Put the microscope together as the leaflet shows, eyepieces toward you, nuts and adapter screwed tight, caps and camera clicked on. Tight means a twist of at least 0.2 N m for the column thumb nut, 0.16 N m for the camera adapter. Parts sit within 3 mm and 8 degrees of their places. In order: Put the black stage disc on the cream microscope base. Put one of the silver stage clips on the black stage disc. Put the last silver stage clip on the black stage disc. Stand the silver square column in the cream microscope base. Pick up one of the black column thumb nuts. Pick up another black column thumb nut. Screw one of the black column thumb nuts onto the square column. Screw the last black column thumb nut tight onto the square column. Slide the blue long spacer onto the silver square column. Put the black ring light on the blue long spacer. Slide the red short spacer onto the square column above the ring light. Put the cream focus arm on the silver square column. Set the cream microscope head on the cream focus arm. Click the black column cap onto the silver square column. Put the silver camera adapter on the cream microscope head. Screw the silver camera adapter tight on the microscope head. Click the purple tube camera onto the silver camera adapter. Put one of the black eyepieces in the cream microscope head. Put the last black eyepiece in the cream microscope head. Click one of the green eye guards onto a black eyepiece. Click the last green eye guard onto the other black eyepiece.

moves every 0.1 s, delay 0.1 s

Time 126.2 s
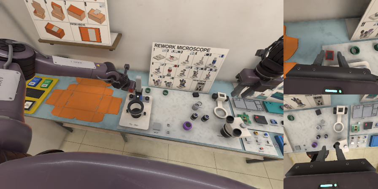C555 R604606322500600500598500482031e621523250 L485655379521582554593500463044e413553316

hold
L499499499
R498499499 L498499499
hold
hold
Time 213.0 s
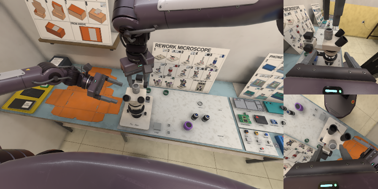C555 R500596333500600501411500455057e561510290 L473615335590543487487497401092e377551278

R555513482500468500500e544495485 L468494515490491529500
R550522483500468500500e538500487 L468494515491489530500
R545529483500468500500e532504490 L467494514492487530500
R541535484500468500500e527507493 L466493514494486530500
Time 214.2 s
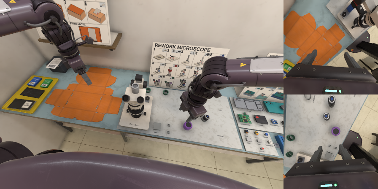C555 R555637313499600499533500405057e608530276 L434607353505600499553496415092e389529292

R519528493501484499500e515532491
R513523495501489499500e508525495 L499499499
R507517497500494500500e503514499
R503510498e500507501
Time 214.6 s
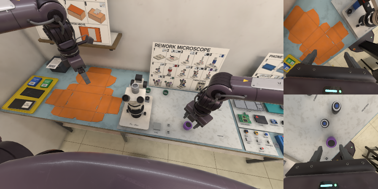C555 R564650309500600500556500417057e616544272 L432606354500600500556500417092e390526293

R501504498500499500500
hold
hold
hold
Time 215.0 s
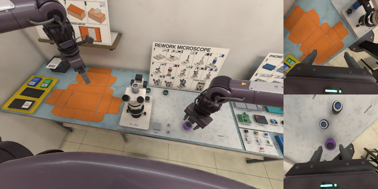C555 R565653309500600499558500419057e616545272 L432606354500600500556500417092e390526293

hold
hold
R499500500
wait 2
R500499499
hold
R500500499
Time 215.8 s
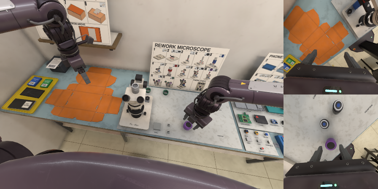C555 R565653309500600499558500418057e616545272 L432606354500600500556500417092e390526293

R500504499
R500510499
R500517499e498513504
R501520499e500520503
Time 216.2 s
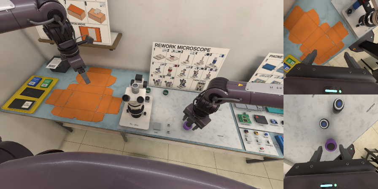C555 R565657309500600499558500418057e616546273 L432606354500600500556500417092e390526293

R501517498
R500511498
hold
R500501499
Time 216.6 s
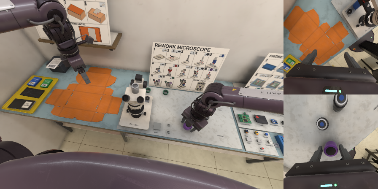C555 R565663309500600499558500418057e615552273 L432606354500600500556500417092e390526293

hold
hold
R500499499500500500475
hold
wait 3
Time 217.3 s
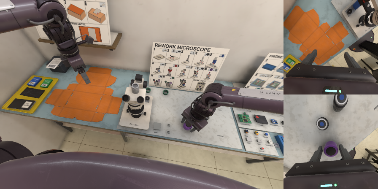C555 R565663309500600499558500418057e615553274 L432606354500600500556500417092e390526293

hold
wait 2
R501498499
R501493499
R500486499
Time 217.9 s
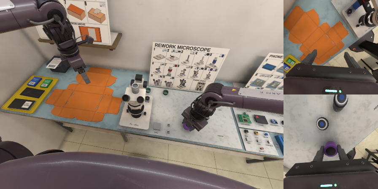C555 R565663309500600499558500418043e615552273 L432606354500600500556500417092e390526293

R496478500500499500500
R492471502500497500500
R485465505500494500500
R478460507500492500500
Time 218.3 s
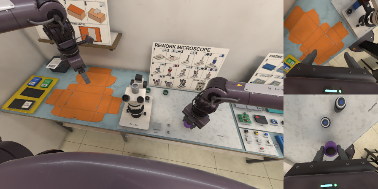C555 R563654310499600500560500420043e616549272 L432606354500600500556500417092e390526293

R472456509500490500500e483477516
R468454509500489500500e478471518
R467452510500488500500e473463517
R467452510500487500500e470459514
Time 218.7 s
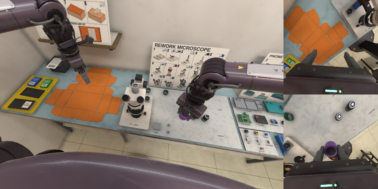C555 R551635314499600500571500429043e610538278 L432606354500600500556500417092e390526293

R467452510500487500500e469461510
R467452510500488500500e468462506
R467452510500488500500e466462502
R467453511500488500500e466467501
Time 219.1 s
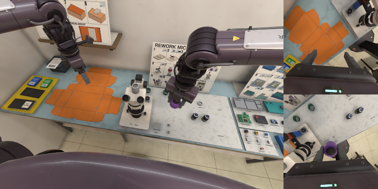C555 R536614319500600500583500445043e596520283 L432606353500600500556500417092e391526293

R464456512500488501500e461468499
R460461513500487501500e457472499
R456469514501487500500
R453479515501487500500
